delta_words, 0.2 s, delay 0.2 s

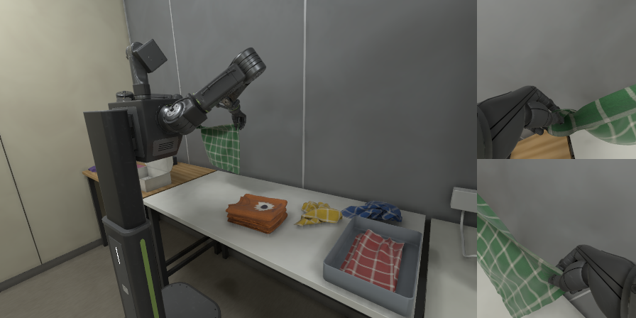R -18 151 1250, -8 99 14, 50 -9 86, 0, tips 14 38 104, 18 45 106, 4 39 106, -11 39 102, -23 40 92. L -275 151 1492, 21 98 -1, -49 10 -86, 0, tips 14 -41 104, 17 -48 107, 2 -39 106, -11 -38 102, -23 -40 91. Base. Camera 547, -2 25 97, 100 6 0

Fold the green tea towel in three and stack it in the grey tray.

R right 1 down 30 near 6 tipaway 0t503527484i498480491m501491495r500500500l500501500 L right 3 down 30 near 4 tipnear 6 ccw 5 tipright 12t504471484i499521491m502509495r500499500l500499501 B500500500
